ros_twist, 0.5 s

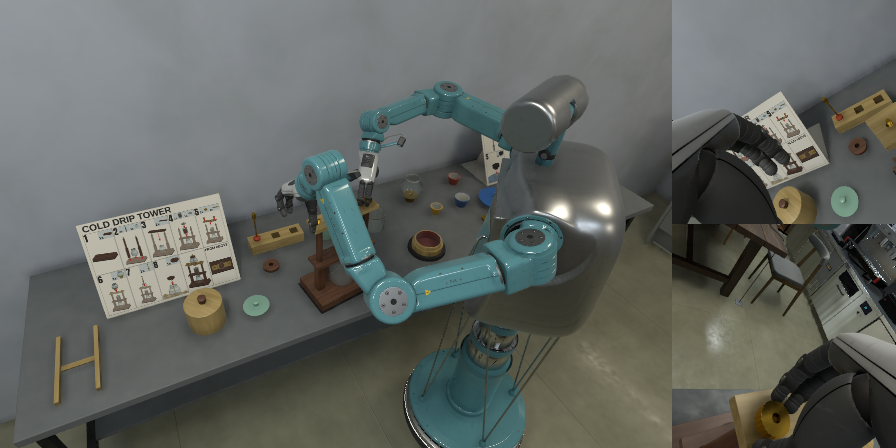R 474 -32 329, 0 -1 -100, -6 100 -1, 36, tips 15 21 124, 22 72 125, 4 72 126. L 561 256 448, 0 0 -100, -90 43 0, 74, tips 15 -2 124, 21 -91 126, 4 -91 125. Base. Camera 223 960 1104, 25 -71 -65, -94 -35 2

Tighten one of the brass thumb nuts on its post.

right_twist: {linear: {x: -0.001, y: 0.002, z: 0.001}, angular: {x: 0.02, y: 0.00, z: 1.48}}
right_gripper: {position: 0.036}
right_thumb: {thumb_x: 0.000, thumb_y: 0.000, thumb_z: 0.000}
right_index: {index_x: -0.002, index_y: 0.002, index_z: 0.000}
right_middle: {middle_x: 0.000, middle_y: 0.000, middle_z: 0.000}
left_twist: {linear: {x: 0.000, y: 0.000, z: 0.000}, angular: {x: 0.00, y: 0.00, z: 0.00}}
left_gripper: {position: 0.075}
left_thumb: {thumb_x: 0.000, thumb_y: 0.000, thumb_z: 0.000}
left_index: {index_x: 0.000, index_y: 0.000, index_z: 0.000}
left_middle: {middle_x: 0.000, middle_y: 0.000, middle_z: 0.000}
cmd_vel: {linear: {x: 0.000, y: 0.000}, angular: {z: 0.000}}
